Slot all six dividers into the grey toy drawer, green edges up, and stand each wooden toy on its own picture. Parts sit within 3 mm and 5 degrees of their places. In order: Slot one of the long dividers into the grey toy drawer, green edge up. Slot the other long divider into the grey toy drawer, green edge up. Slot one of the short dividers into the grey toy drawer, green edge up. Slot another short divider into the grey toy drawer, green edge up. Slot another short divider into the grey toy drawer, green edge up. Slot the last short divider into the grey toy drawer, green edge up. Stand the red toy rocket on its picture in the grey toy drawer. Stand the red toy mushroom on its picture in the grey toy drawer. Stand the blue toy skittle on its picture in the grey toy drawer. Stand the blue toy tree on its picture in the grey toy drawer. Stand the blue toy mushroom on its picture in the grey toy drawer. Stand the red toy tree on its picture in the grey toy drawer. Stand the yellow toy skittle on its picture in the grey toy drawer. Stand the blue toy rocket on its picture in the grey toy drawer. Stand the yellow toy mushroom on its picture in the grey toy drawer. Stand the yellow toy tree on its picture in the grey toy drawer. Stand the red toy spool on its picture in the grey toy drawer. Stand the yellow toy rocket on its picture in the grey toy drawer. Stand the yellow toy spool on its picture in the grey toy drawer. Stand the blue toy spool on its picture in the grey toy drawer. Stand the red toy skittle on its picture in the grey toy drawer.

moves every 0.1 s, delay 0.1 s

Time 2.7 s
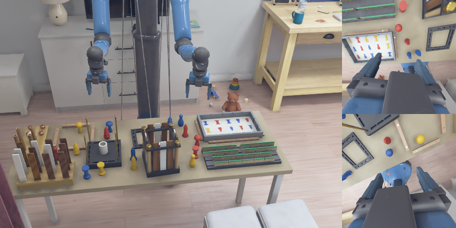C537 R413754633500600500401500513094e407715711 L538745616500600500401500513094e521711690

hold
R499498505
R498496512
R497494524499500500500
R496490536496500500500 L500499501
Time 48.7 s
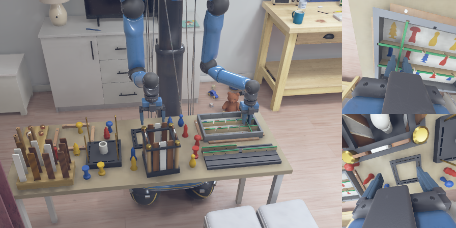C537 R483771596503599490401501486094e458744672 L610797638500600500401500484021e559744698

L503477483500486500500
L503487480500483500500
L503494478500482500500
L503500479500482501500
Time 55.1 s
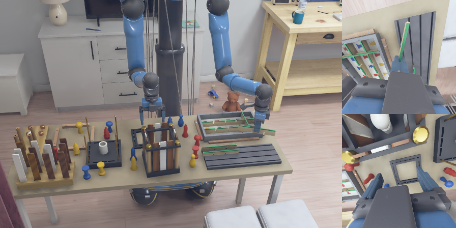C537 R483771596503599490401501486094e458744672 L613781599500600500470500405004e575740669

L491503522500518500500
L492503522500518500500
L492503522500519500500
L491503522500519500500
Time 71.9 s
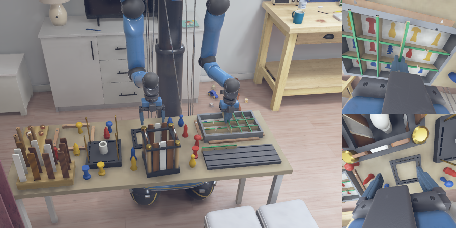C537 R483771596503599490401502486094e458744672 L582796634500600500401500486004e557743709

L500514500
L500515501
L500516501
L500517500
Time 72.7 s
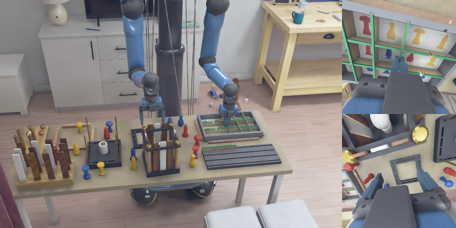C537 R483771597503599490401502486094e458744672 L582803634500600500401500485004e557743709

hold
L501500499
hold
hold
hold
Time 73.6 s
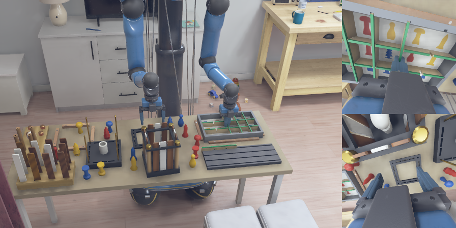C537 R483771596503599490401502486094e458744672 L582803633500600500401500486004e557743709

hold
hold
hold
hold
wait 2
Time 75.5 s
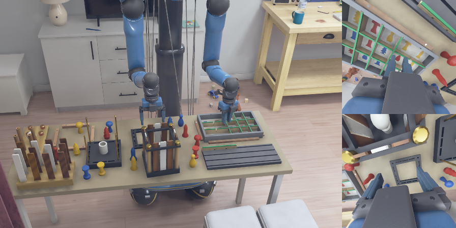C537 R483771596503599490401501486094e458744672 L579788622500600500414500450021e561744699

L494503482500482500500
L494503481500482501500
L494503481500483501500
L494503481500483500500
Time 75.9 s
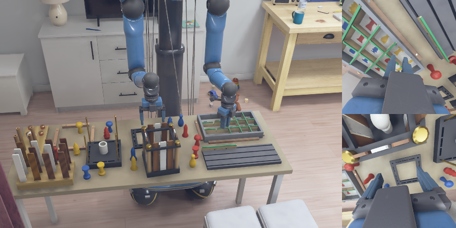C537 R483771596503599490401501486094e458744672 L576790613500600501433500426021e563744689

L493503481499482500500
L493504482499482500500
L494504482500482500500
L494503481500482500500
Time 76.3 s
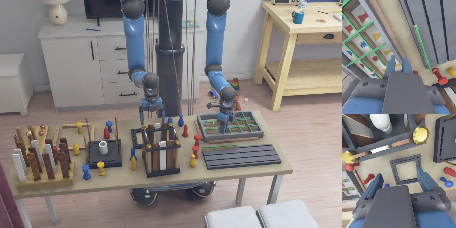C537 R483771596503599490401501486094e458744672 L573792606500600500452500412021e564744684

L494503481500483500500
L494503482500483500500
L494503482499482500500
L494503482499482500500
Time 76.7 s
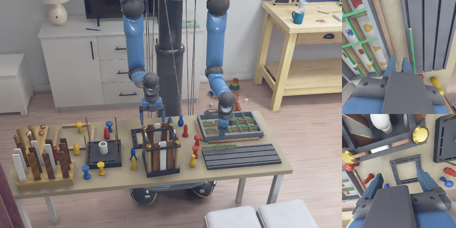C537 R483771596503599490401501486094e458744672 L570793596500600500481500402021e564742675

L494503482500483500500
L495502484500485500500
L496502486500487500500
L497502490500490500500
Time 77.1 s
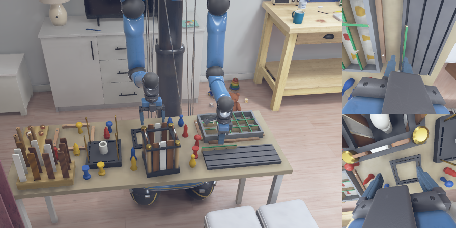C537 R483771596503599490401501486094e458744672 L568795589500600500503500400021e564741669

L498501494499494500500
L499500498
L499500499500499500500
hold
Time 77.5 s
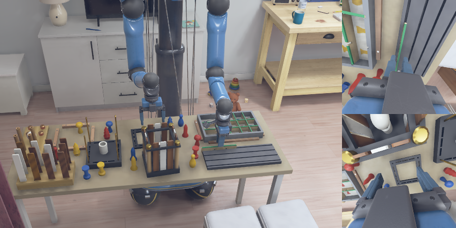C537 R483771596503599490401501486094e458744672 L567795586500600500514500401021e564740666

hold
hold
L500505500
L500511501
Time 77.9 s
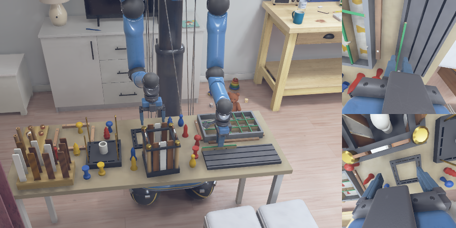C537 R483771596503599490401502486094e458744672 L567796586500600500514500401021e564740666

L500516501
L500518500
L500512500
L500505500
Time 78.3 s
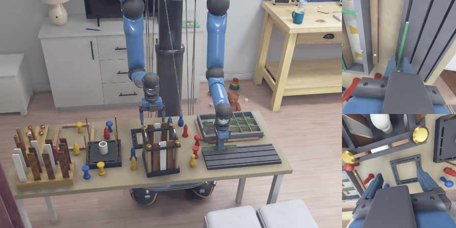C537 R483771596503599490401501486094e458744672 L567803586500600500514500401021e564740666

L500502500
hold
hold
L500499500500500500479
hold
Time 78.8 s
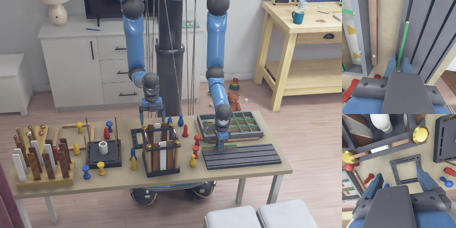C537 R483771596503599490401502486094e458744672 L567803586500600500514500401021e564740666

hold
hold
hold
hold
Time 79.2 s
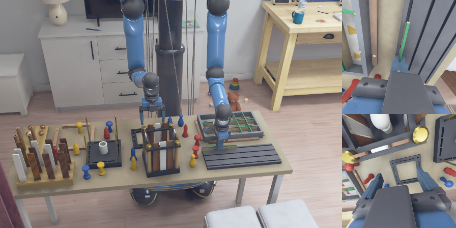C537 R483771596503599490401502486094e458744672 L567803586500600500514500401004e564740666

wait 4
L500497499
L500490500
L500481500
L500467502500502500500
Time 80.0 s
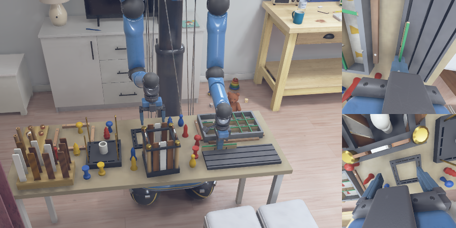C537 R483771596503599490401501486094e458744672 L567799586500600500514500401004e564740666

L500456507500506500500
L500460512500511500500
L500472517501516500500
L500484519501518500500
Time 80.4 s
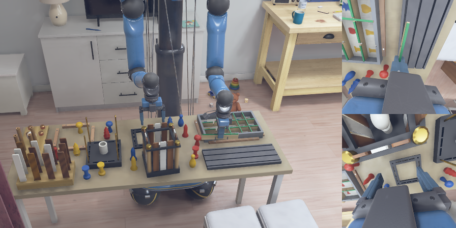C537 R483771596503599490401502486094e458744672 L567784590500600499502499400004e564741668

L500493519501518500500
L499499519501519500500
L499502519500519500500
L499503519500519500500
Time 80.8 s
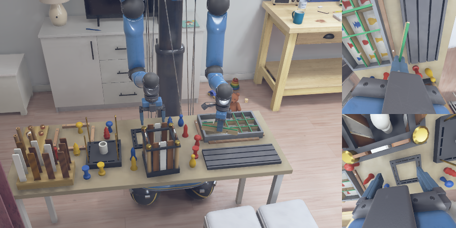C537 R483771596503599490401502486094e458744672 L567781598500600500473500404004e564742674

L500503519500519500500
L500502519500519500500
L499502519500518500500
L499503519501518500500
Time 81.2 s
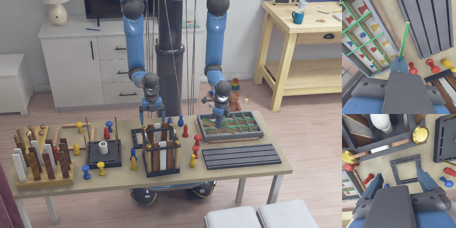C537 R483771596503599490401502486094e458744672 L567783607500600499444500417004e563744685

L500503519501519500500
L500502519500519500500
L499502518500518500500
L499503519500518500500
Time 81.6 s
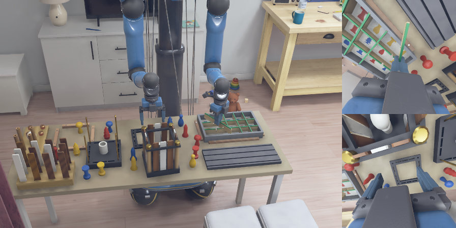C537 R483771596503599490401502486094e458744672 L566784615500600500423500436004e563744693

L500503519500519500500
L500503519500519500500
L499503518501518500500
L499504518500518500500
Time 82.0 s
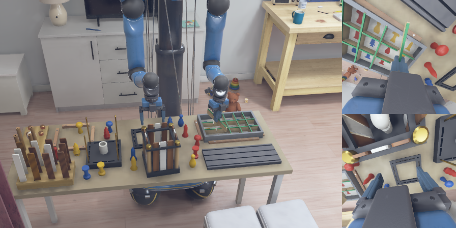C537 R483771596503599490401502486094e458744672 L566785624500600500408500461004e562744702

L499506518500518500500
L500507515500515500500
L500508511500511500500
L500508507500507500500
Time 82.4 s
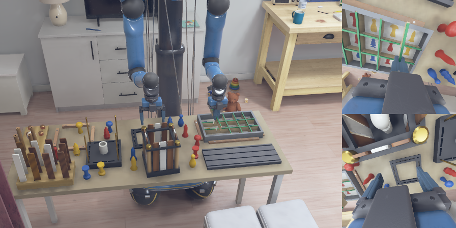C537 R483771596503599490401502486094e458744672 L566788630500600500401500483004e562743709

L500508503
L500506501
L500504500500500500500
hold
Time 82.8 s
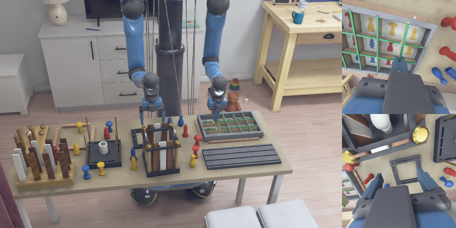C537 R483771596503599490401502486094e458744672 L566791631500600500401500486004e562743710

hold
hold
L500502500
L499505499
L499506499
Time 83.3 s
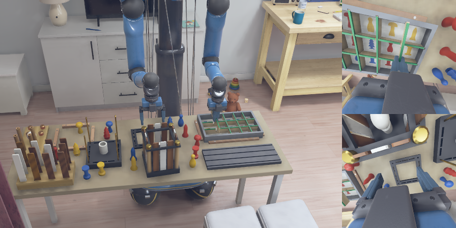C537 R483771596503599490401502486094e458744672 L565792631500600500401500486004e562743710

L500505499
L500504499
L500504500
L500504500
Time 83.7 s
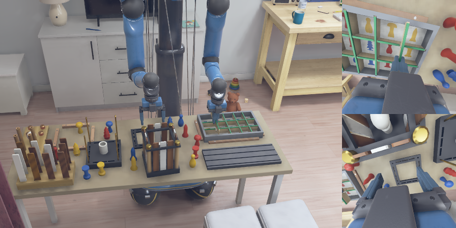C537 R483771596503599490401502486094e458744672 L565795631500600500401500486004e562743710

L500504501
hold
hold
L500500499
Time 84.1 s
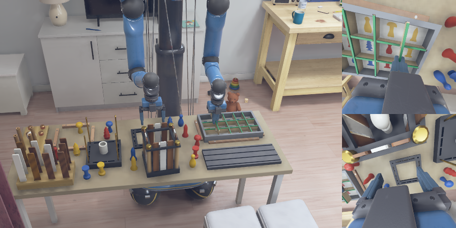C537 R483771596503599490401502486094e458744672 L565796631500600500401500486004e562743711

hold
L500501499
L500504499
L500508499
L500511499
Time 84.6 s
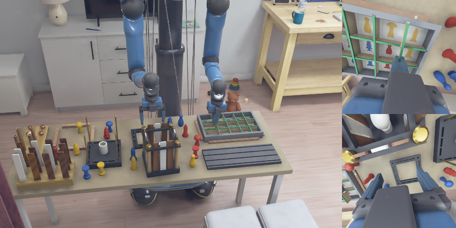C537 R483771596503599490401502486094e458744672 L565797631500600500401500486004e562743710

L500513499
L500514500
L500514500
L500516499
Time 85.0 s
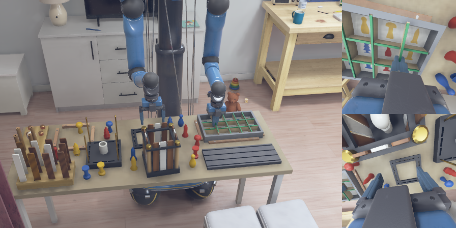C537 R483771597503599490401502486094e458744672 L565799631500600499401500486004e562743711

L500511499
L500506500
hold
hold
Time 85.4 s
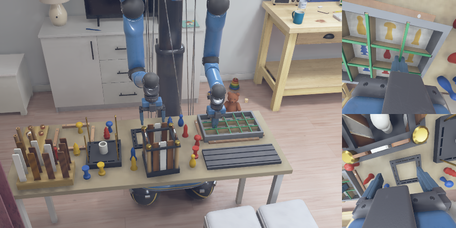C537 R483771596503599490401502486094e458744672 L565803631500600500401500486004e562743710

hold
L500500499
hold
hold
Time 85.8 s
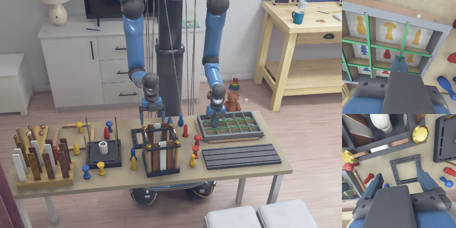C537 R483771596503599490401502486094e458744672 L565803631500600500401500486004e562743710

hold
L500500500
hold
hold
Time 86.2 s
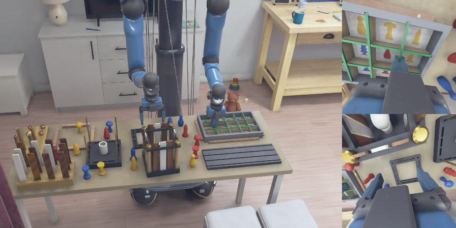C537 R483771596503599490401502486094e458744672 L565803631500600500401500486004e562743710

hold
R499500500 L500500500500500500533
R492500499
R484500498
R475500496500500501500
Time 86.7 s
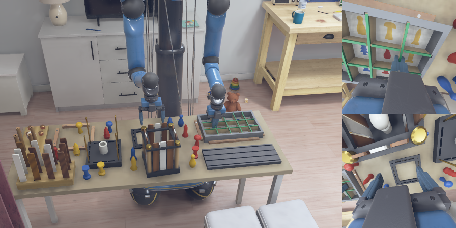C537 R480771596503599490401502486094e458744672 L565803631500600500401500486009e562743710

R470500494
R475500495500500501500 L500501500
R484499497 L500502500
R492499499 L500496500
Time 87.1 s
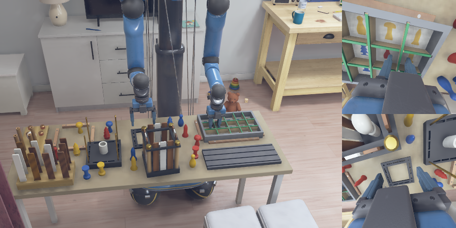C537 R470771594502600490401501486094e457744672 L565803631500600500401500486037e562743710

R496500499 L500487500
L496476499
L490467497
L478468493
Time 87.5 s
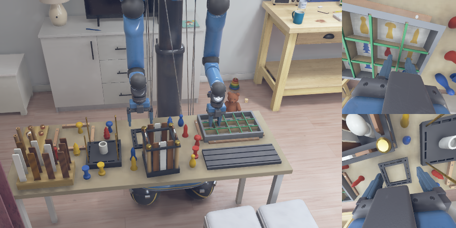C537 R468771593502600490401500486094e457744672 L564796630500600500401500486037e563743709

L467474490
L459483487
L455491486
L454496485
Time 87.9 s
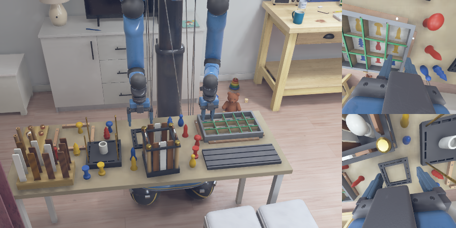C537 R468771593502600490401500486094e457744672 L552786626500600500401500486037e564744703

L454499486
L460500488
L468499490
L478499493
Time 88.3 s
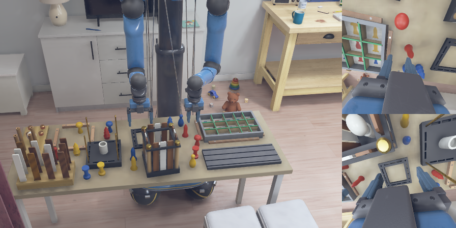C537 R468771593502600490401500486094e457744672 L533785620501600500401501486037e562744692

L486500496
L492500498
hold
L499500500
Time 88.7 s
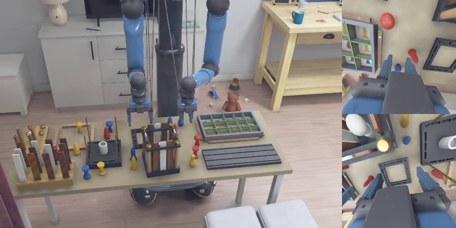C537 R468771593502600490401500486094e457744672 L525785618500600500401500486037e560744687

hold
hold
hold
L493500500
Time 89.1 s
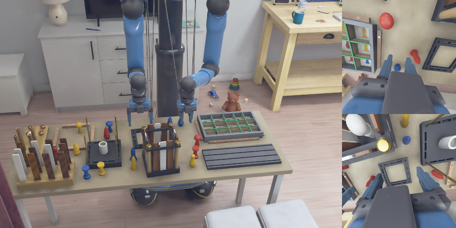C537 R468771593502600490401500486094e457744672 L525785617500600500401500486037e560744687

L484500500
L475500500
L470500500
L474500500
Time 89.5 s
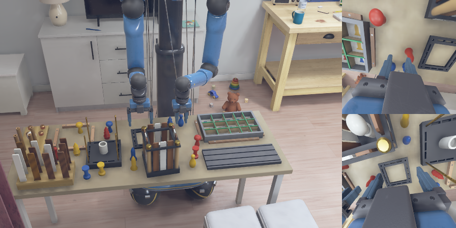C537 R468771593502600490401500486094e457744672 L517785617500600500401500486037e558744685

L483499500
L492499501
L497499500
L499500500
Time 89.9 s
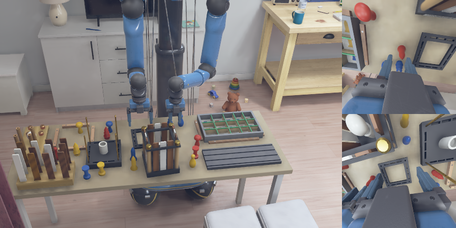C537 R468771593502600490401500486094e457744672 L510785617500600500401500486037e555743682

hold
hold
hold
L497501500
L495502500
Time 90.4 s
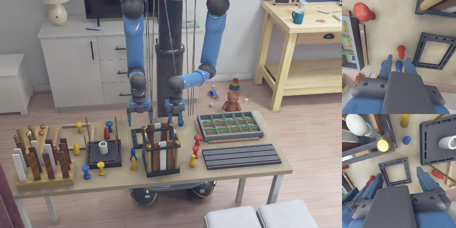C537 R468771593502600490401500486094e457744672 L510785617500600500401500486037e555743681

L494504501
L495506501
L497513500
L499521500
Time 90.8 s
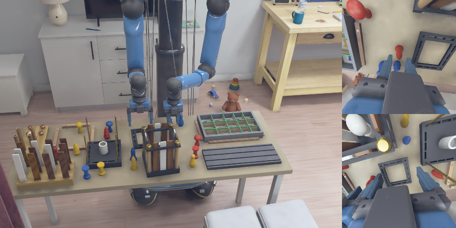C537 R468771593502600490401500486094e457744672 L508789617500600500401500486037e554743681

L500524500
L500522500
L500515500
L500507500
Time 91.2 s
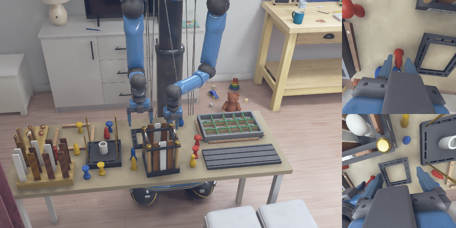C537 R468771593502600490401500486094e457744672 L508797617500600500401500486037e554743682

L500502500
hold
hold
L500500500500500500463
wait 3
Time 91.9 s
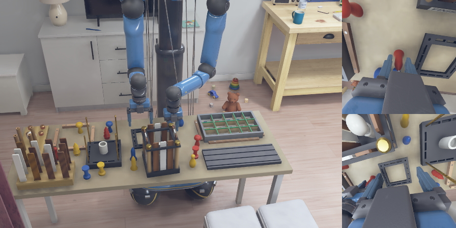C537 R468771593502600490401500486094e457744672 L508799617500600500401500486037e555743682

L500499500
hold
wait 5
L500499500
L500495500
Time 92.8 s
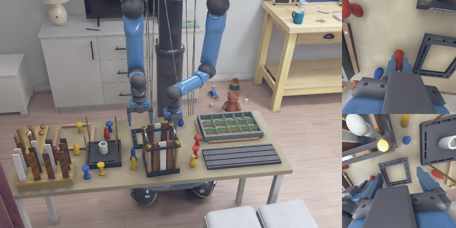C537 R468771593502600490401500486094e457744672 L508799617500600500401500486020e554743682

L500488500
L501477501
L502464501
L509461502
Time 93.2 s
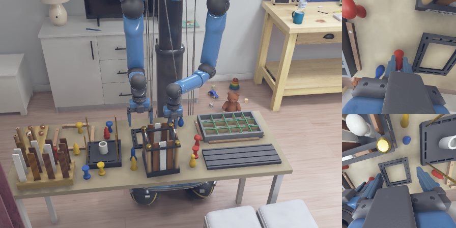C537 R468771593502600490401500486094e457744672 L508791617500600500401500486020e554743681

L521468503
L533480505
L543492507
L550500509
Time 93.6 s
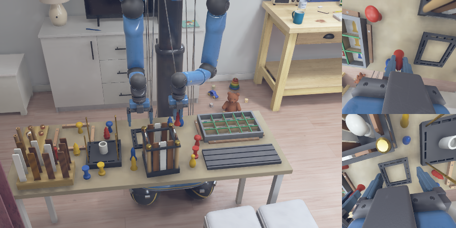C537 R468771593502600490401500486094e457744672 L518779619500600500401500486020e559744686

L551503509
L551505509
L551505508
L551504508
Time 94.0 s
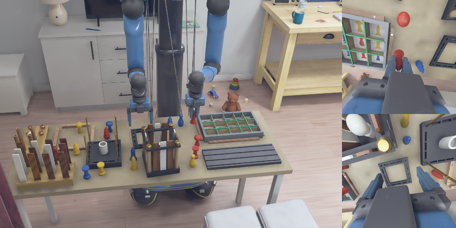C537 R468771593502600490401500486094e457744672 L541780623499600500401499486020e564744698

L551504508
L551504508
L551505508
L551505508
